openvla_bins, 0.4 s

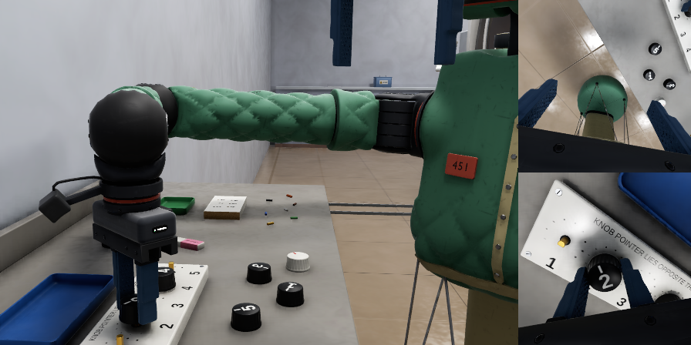R -145 157 611, -1 98 19, -69 -14 71, 38. L 129 -118 511, 0 98 18, -65 -14 75, 110. Camera 315, 1 -98 -18

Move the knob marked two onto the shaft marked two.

128 138 130 128 128 128 0 128 128 128 128 128 128 255
